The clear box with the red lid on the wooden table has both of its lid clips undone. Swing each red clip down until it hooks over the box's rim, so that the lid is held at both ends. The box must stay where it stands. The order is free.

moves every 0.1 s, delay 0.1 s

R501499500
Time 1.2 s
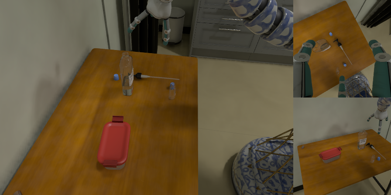C545 R502604452471590531590515541142t500418647i571541647m429541647e580571421

Rt500508503i497498502m503498502
R501499499t500537510i482492507m517490507
R501499499t500569507i462482510m536479510
Rt500591489i451476507m547472507
Rt500579476i456478502m542475502
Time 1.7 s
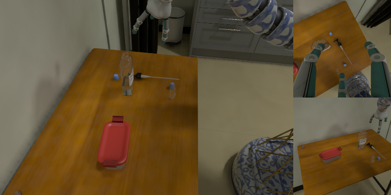C545 R502604451471590531590515541082t500467657i548530655m451528655e580571421

Rt500546478i473486499m526484499
Rt500518488i494497500m506497500
Rt500505496i498499499m502499499
Rt500494504i496496492m506497492
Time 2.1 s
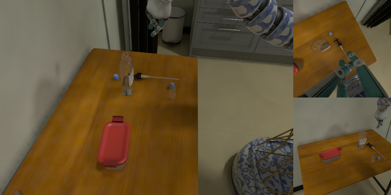C545 R502604451471590531590515541031t500529634i516514656m482510656e580571421

Rt500479512i495493474m507496473
Rt500476511i501496458m502499459
Rt500481508i506501462m495503462
Rt500486506i504504475m496505478
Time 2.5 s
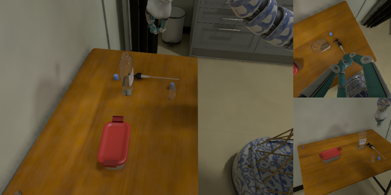C545 R502604451471590531590515541014t500519639i512506634m488504634e580571421

Rt500491504i503503493m497504489
Rt500494502i502501497
Rm499501497
R500500497499500501500
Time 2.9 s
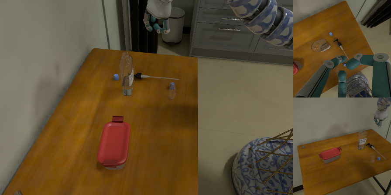C545 R502604451471590531590515541011t500503646i516509611m484509610e580571421

R498502492498499501500t500499500
R495505482496498502500e501503499
R490508472494497504500e500507500
R486513462491496505500e500511501
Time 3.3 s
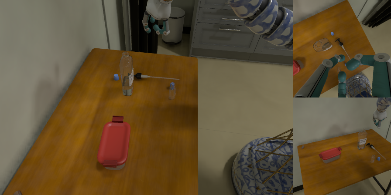C545 R501605449469591529589517542009t500500647i516509609m484509608e580571421

R482516452489496506500e500513499
R480519446487495507500e500513496
R478520443487495508500e501513492
R478522442486494508500e502513491
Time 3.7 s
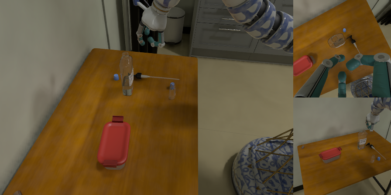C545 R495611433463591517586527543009t500500647i516509609m484509608e580575420

R479524443486494507500e501515492
R479526444486494508500e496525499
R479528445486494508500e492537510
R479531447485494508500e488545518
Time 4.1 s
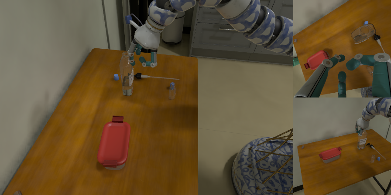C545 R486619413454589499580541543009t500500647i516509609m484509608e580581417

R480535449484494508500e491545516
R482541452482493509500
R484544455481492509500
R487543466482493509500
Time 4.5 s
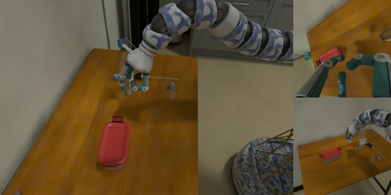C545 R478631393447583480572556540009t500500647i516509609m484509608e577595421

R491541478485494508500
R495533488489496506500
R498526495
R500516498e504511502
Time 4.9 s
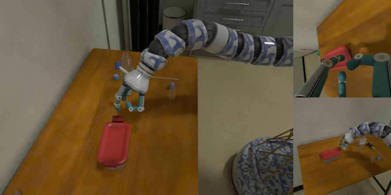C545 R474646383442572461564569533009t500500647i516509609m484509608e578612428

Re502504500
hold
R500499499
R500499499
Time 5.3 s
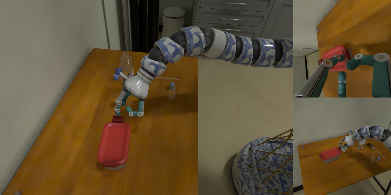C545 R474649383442571460563570533009t500500647i516509609m484509608e578613428

hold
hold
R501498499
R501497499
hold
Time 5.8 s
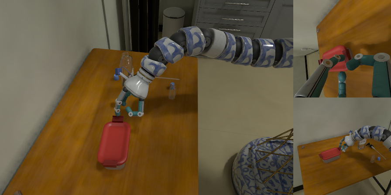C545 R474649383442571460563570533009t500500647i516509609m484509608e578613427

hold
hold
R500498499
R499499498
R499502499
